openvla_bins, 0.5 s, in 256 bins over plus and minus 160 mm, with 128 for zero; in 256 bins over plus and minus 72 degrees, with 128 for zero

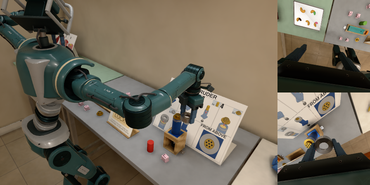R 212 106 868, -1 87 48, 43 44 -79, 54. L -521 -315 1295, -1 87 49, 71 35 -61, 110. Base. Camera 1546, 1 -87 -49

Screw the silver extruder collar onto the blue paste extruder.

108 121 166 128 112 120 104 128 128 128 128 128 128 255 128 128 128
